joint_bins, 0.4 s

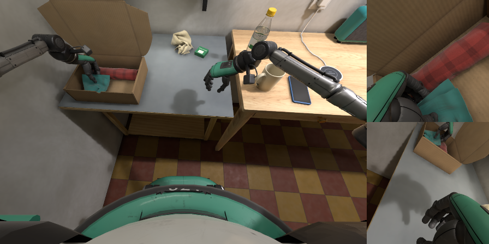R joints 57 46 -59 92 85 -58 -39, 523 -131 80, 1 1 -100, 34 94 1, 24, tips 15 27 124, 21 67 125, 4 66 125, -13 67 122, -28 69 110. L joints 77 49 -85 52 86 -50 0, 618 419 40, -24 2 -97, -97 6 24, 14, tips 15 -33 124, 21 -62 126, 4 -60 125, -13 -61 122, -28 -62 110. Torso joints 231. Base. Head 0 55. Camera 130 0 541, 45 0 -89, 0 -100 0

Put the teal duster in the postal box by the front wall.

128 128 128 128 128 128 128 65 128 128 128 128 128 128 128 128 128 128 128 128 128 128 128 126 134 128 138 122 137 135 46 128 127 128 128 131 127 128 129 128 128 128 128 129 126 128 128 128 128 128 128 128
